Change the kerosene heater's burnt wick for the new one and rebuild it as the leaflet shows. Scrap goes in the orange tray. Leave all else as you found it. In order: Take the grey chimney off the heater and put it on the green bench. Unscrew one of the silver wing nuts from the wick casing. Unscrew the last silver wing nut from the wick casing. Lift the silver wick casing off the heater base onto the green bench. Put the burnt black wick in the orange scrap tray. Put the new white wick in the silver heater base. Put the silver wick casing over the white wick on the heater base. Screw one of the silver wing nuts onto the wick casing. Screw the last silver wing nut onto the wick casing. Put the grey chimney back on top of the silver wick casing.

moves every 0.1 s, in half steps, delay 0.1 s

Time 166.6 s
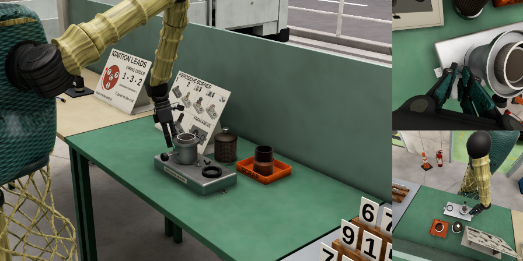C522 R475700726525595481525475407012e486541683

R499500502474402519500
R500500500474404519500e515510486
R500500500474404519500
R500500500474402519500e512508489
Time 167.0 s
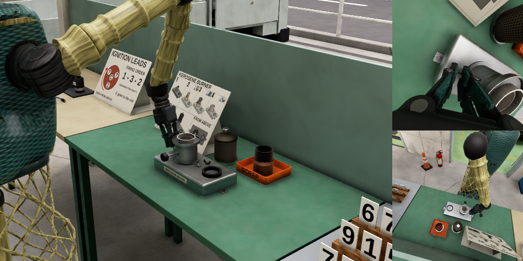C522 R475701726525595481578469445012e488542682

R498498499474402519500
R498500499474404519500e512508489
R500506500480422514500
R506522496491460507500
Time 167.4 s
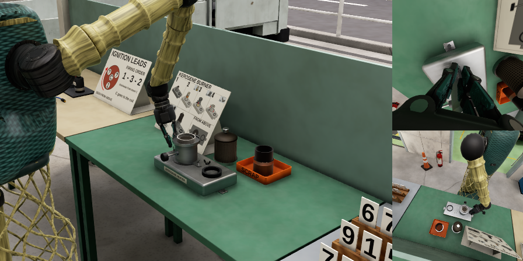C522 R475701726525595481595480524012e491545680

R508526496497488503500
R503516497
hold
hold
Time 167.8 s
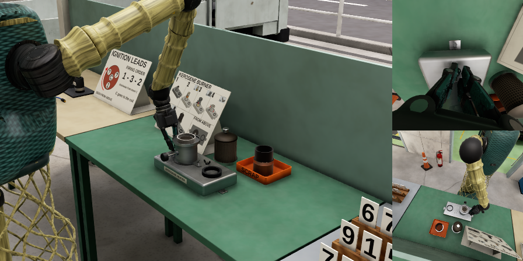C522 R476705726524595481592484535012e491547680

hold
R499500502511540491500e500500500
R499500502522582484500
R500500500526598481500e497496503
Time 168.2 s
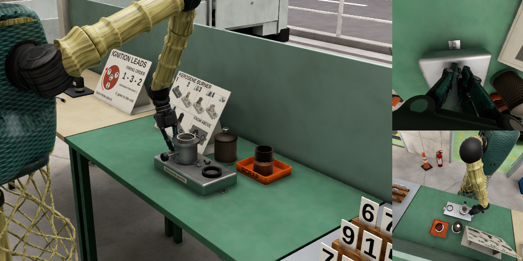C522 R476705726525595482596478515012e491547681

R498500499526598481500
R498500499526598481500e494496506
R497500501526598481500
R498500499526598481500e494496504
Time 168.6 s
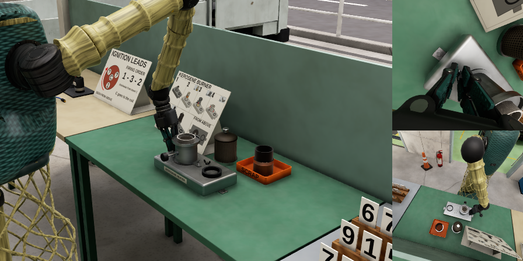C522 R476704725525595482576469443012e489545682

R500500500526598481500
R500500500526598481500e494496506
R499500502526598481500
R499500502526598481500e490494509
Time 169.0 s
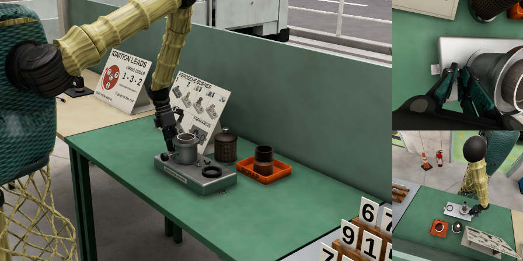C522 R476705725525595481523476406012e488545683

R499500502526598481500
R499500502526598481500e489492509
R500500500526598481500e489492509
R500500500526596481500e488492511
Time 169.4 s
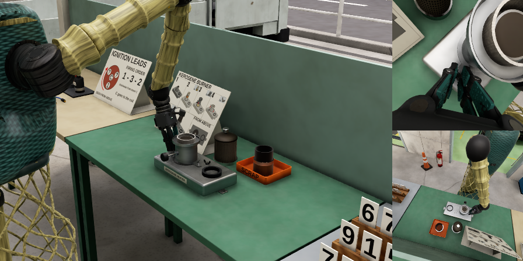C522 R476705726524595481451496413012e486543685

R498500499526596481500
R498500499526598481500e482492515
R498498499526598481500e485492512
R498498499526598481500
